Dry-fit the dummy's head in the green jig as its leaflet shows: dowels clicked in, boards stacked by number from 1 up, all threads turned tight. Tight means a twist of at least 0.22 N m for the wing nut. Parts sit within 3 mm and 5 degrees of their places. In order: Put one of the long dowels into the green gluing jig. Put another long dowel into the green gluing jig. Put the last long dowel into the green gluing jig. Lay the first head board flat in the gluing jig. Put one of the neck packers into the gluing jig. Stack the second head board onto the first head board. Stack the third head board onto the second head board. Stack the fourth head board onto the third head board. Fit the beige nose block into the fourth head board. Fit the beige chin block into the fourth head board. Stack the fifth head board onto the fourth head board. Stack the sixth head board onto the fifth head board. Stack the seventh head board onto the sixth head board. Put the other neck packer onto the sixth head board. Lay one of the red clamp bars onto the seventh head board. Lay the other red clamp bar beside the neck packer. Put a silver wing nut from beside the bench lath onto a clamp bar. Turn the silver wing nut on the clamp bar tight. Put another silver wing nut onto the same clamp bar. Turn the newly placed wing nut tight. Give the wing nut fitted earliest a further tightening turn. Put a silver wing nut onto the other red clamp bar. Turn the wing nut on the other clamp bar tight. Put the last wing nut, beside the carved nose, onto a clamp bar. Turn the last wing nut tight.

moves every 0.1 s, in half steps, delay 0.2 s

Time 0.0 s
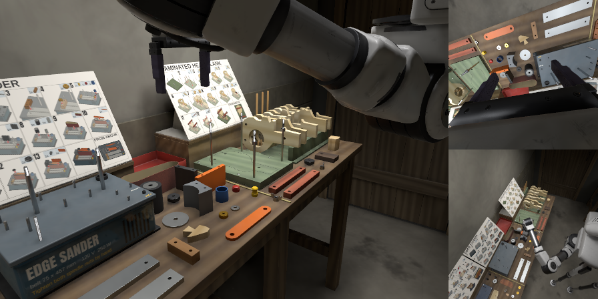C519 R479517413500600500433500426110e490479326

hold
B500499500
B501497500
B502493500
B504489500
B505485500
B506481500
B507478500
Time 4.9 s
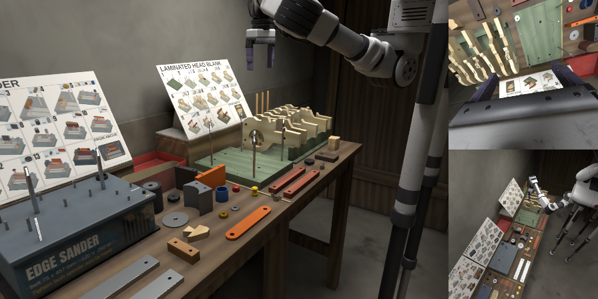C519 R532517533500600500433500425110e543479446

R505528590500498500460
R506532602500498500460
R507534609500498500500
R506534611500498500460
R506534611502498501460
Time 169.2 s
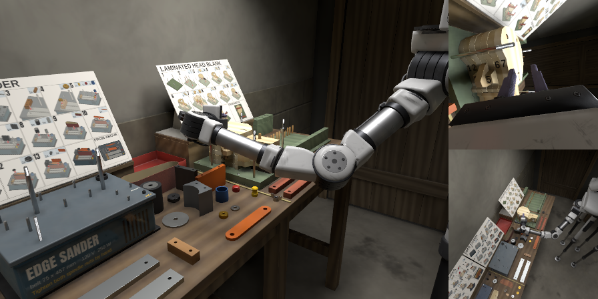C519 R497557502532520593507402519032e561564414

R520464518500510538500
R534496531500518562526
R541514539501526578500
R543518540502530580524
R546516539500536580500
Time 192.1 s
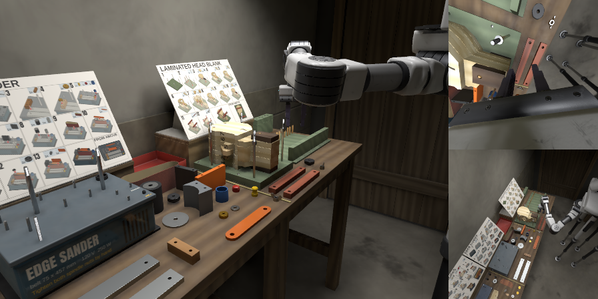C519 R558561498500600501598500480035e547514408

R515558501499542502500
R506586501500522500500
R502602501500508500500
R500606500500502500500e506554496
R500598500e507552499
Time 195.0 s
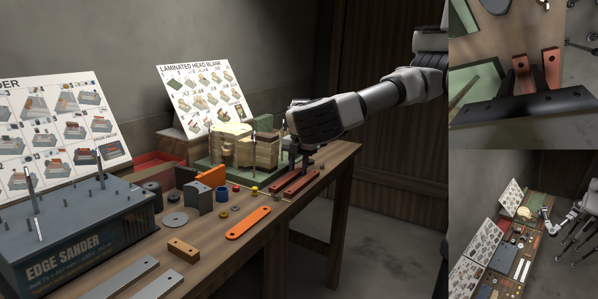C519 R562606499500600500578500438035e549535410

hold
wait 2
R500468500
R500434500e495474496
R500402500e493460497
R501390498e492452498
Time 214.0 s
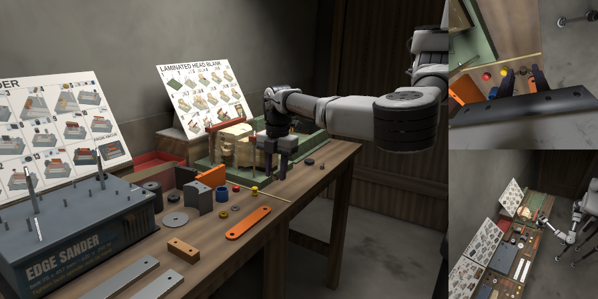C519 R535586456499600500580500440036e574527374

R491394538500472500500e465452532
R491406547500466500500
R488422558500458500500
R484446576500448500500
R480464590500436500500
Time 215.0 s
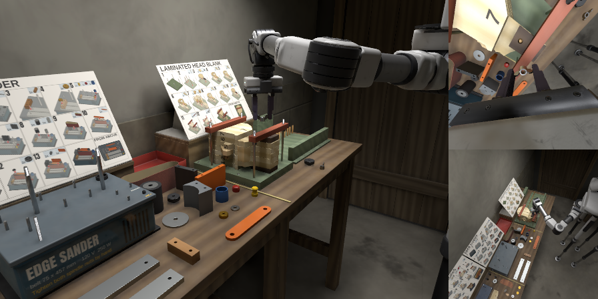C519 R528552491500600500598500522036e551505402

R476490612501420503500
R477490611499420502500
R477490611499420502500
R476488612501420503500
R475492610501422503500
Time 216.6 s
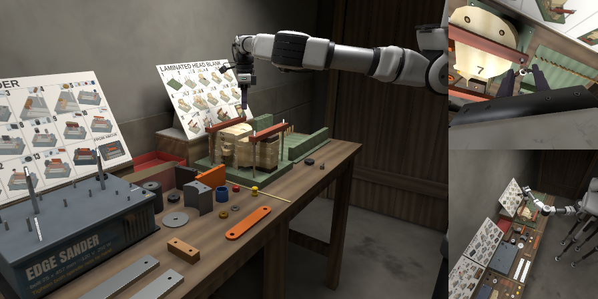C519 R517554544499600500506500600036e543500457

R492508498
R483518499
R485522499
R493520501
R497518501
R498520499
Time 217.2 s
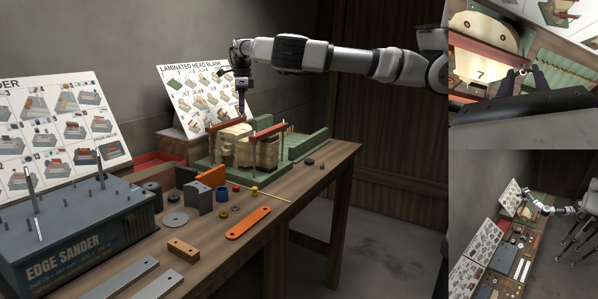C519 R515557544500600500506500600036e542501457

R498518499
R500514500
hold
hold
R499506497498550499500
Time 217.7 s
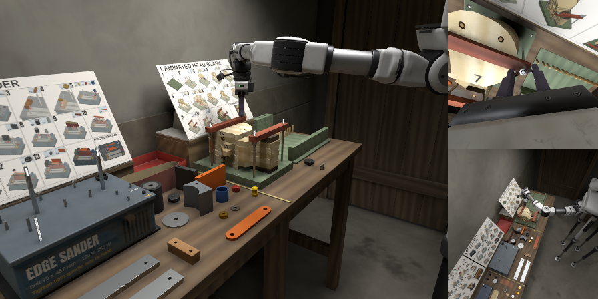C519 R515560544499600501506499600036e542503457

R499504497498600499500
R499504497497626501500
R499504497497618501510e499514502
R499504497498578499500
R499504497498534499500
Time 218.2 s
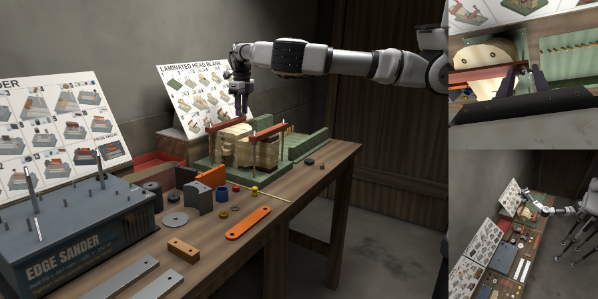C519 R515560544499600501565500576036e542504457

hold
R500502500
hold
R503498499
R508494484
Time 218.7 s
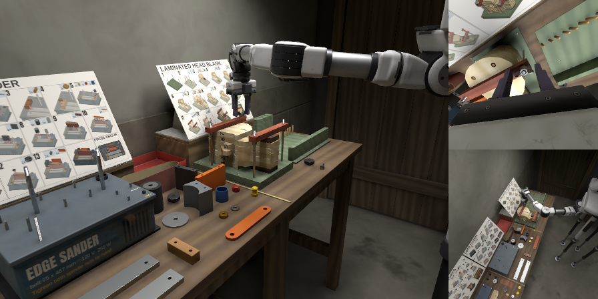C519 R514561544499600500582500558046e542506457

R512490470
R503492466
R488496470
R474500470
R469500472500502500500
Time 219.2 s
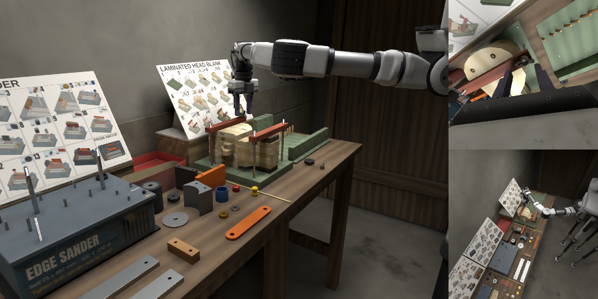C519 R516559538499600500582501558046e541505452

R460500486
R455500506500502500500
R460502530
R471502544500502500500
R488500550
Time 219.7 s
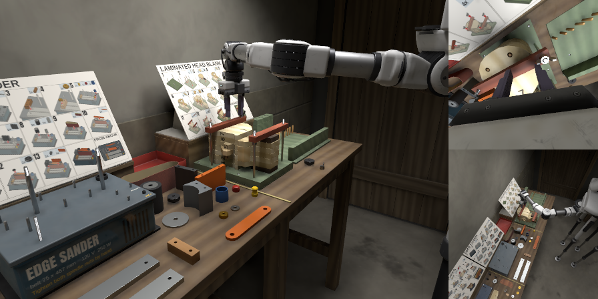C519 R506559535500600500582500557047e541505451

R509500546
R530500530
R541500511501502503500
R545500488
R541500469500502500500
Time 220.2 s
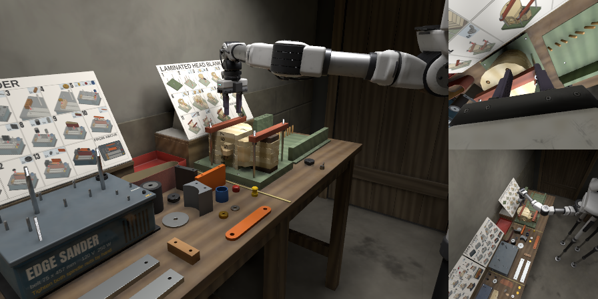C519 R507559545499600500583501556046e543505462

R525500452
R507498448499502497500
R482498458
R465500477
R454502498500502500500
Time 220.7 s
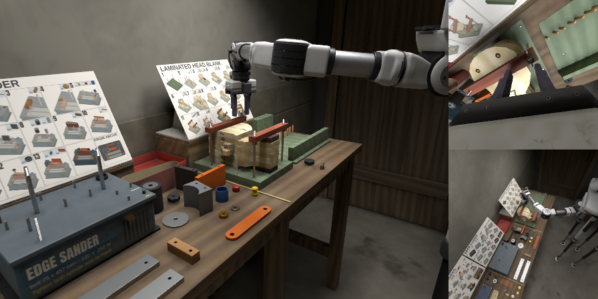C519 R513559536499600500584501554047e541504451

R455500521500502500500
R466500539
R482500551
R504502548499502502500
R525500536
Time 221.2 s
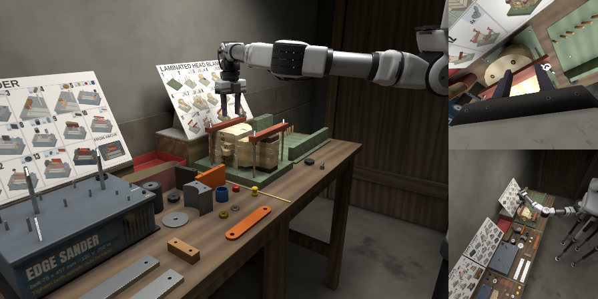C519 R504559540500600500584500554046e542505456

R540500514
R548500496502502501500
R543500474
R531500457
R510498450
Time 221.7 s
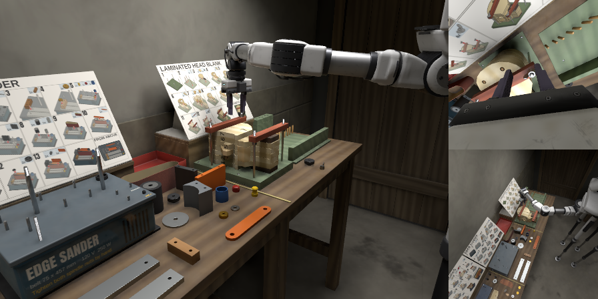C519 R511560544498600500585501552046e542505460

R488498455501502498500
R467500471
R457502493
R455500516
R462500535500502500500
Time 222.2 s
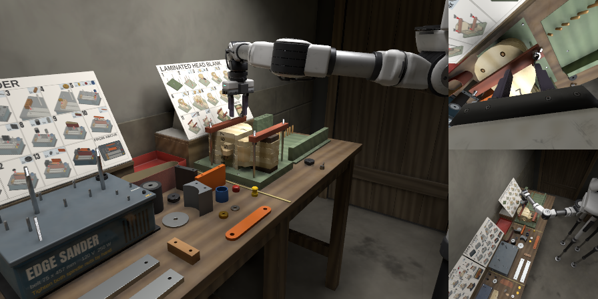C519 R510559535499600501586500551047e541504449

R480500548
R498500552499502502500
R521502541
R535500523
R543500498502502501500
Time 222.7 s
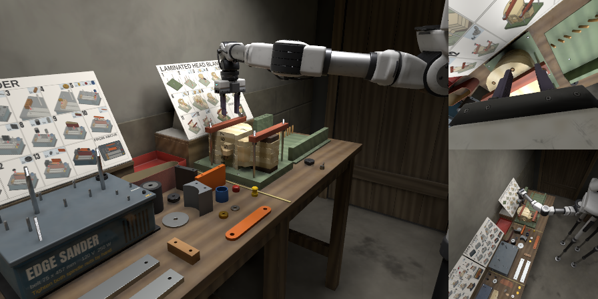C519 R504559544499600500587501550046e543505461

R541500479
R525500479
R512500488
hold
hold
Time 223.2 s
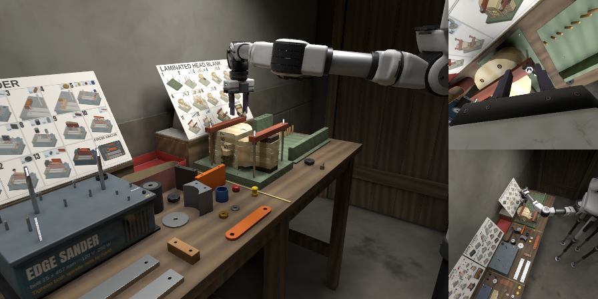C519 R512559543499600500587501549046e542504457

R504476497
R511456494498506499494
R542464482500518500500
R574494470500530500489e493502453
R591514461500538500500
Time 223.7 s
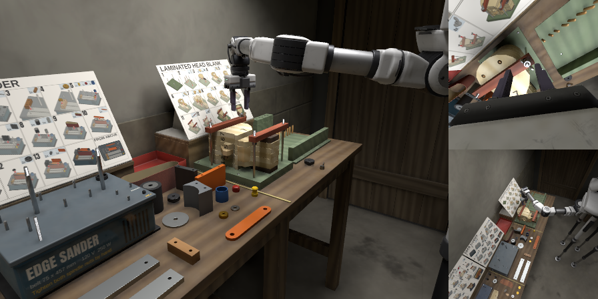C519 R514554542499600500588501547046e542502456

R597520459499542497488
R602518457499542497500
R604516458501544498500
R604512458500544500500
R602510457498544499500
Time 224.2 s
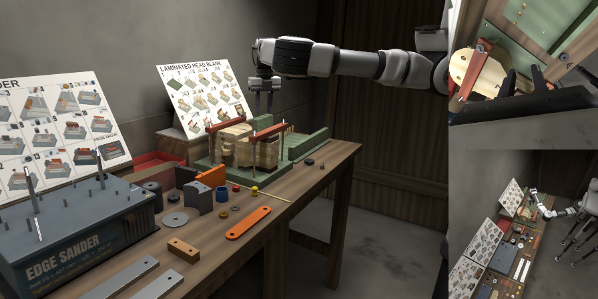C519 R537557532499600500599501515032e541503443

R602510457498542499500
R599516458499540497500
R589536462499538497500
R579556469499534497500
R571574471501530498500
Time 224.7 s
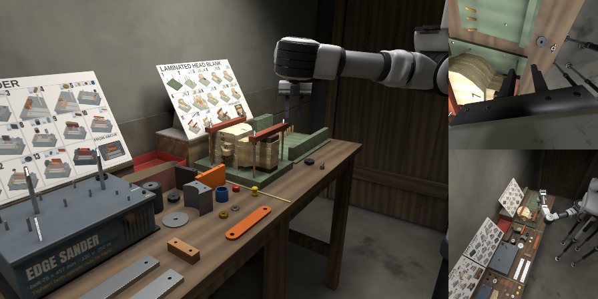C519 R563561521499600500598501478032e541504434

R566582473500528500500e496548498
R564586472500526500500
R563586474500526500500
R555582477501522498500
R545574484501518498500
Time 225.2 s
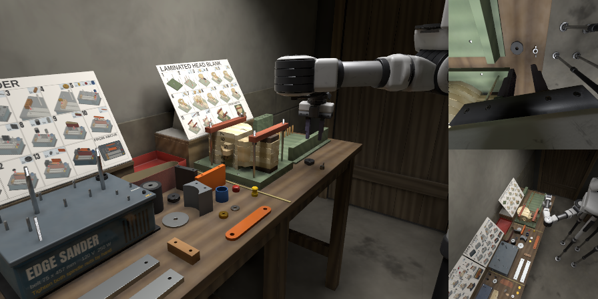C519 R580580514499600500589501454032e541513433

R527562489498512499500
R511550494
R501530498500500500500
hold
hold
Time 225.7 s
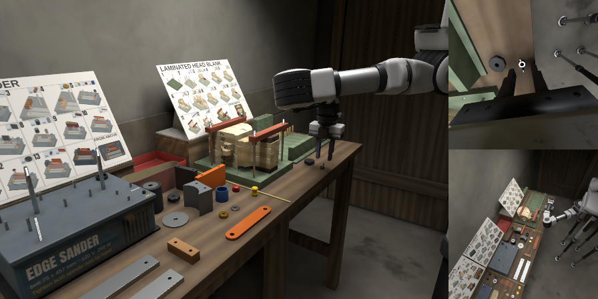C519 R587597511499600500583500444032e541522435

hold
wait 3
R498516504500498500500
R499530506500496500500
R499538506
R499532502
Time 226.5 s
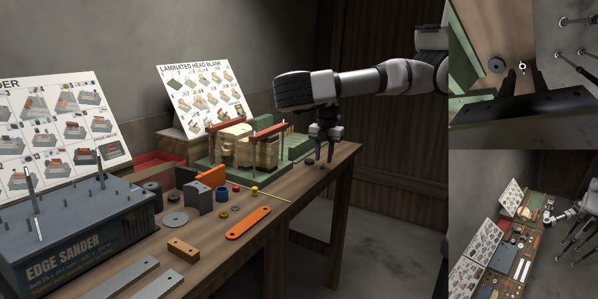C519 R587599511499600500584501445032e541523435

R500520500
hold
hold
R499500502500500500468
hold
R500500500
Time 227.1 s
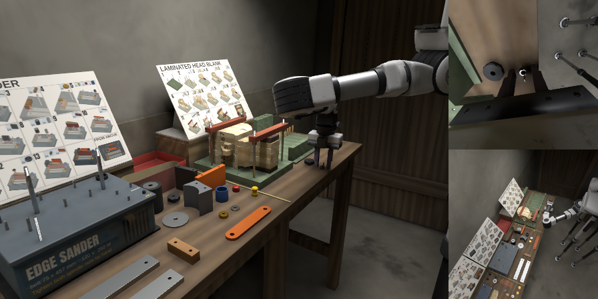C519 R587605511499600500584501446032e542527436

hold
hold
hold
hold
hold
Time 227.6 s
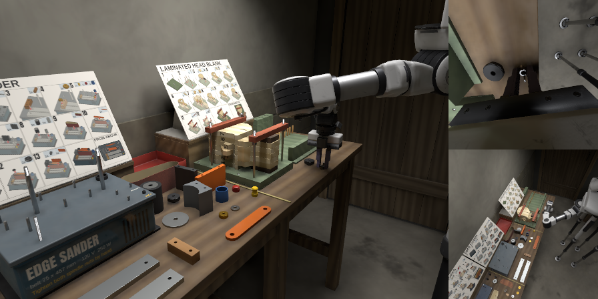C519 R587605512499600500584501446016e542527436

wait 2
R497468501e498490495
R491436500500496500500
R472410498500488500500
R453402496500480500500
R443400495498476499500
R440400496498476499500
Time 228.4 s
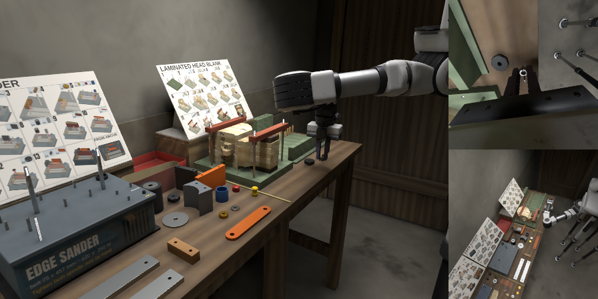C519 R585594512499600500586501449015e541522434

R437400497500474500500e508454468
R437398497500474500500
R437398497500474500500
R437402497500474500500
R431414496500472500500
